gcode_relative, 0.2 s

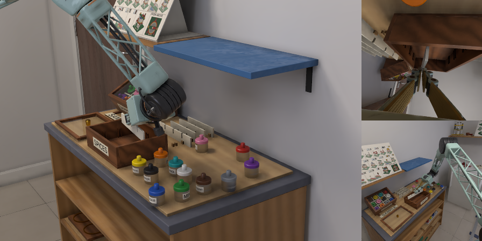R 757 -315 938, 12 89 -44, -99 13 0, 4. Base. Camera 58 -1771 1480, 49 81 -33, 85 -53 -4

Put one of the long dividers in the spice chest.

G91 G1 X1.3 Y0.3 Z-15.5 A0.1 B-0.2 C5.6 S0.0
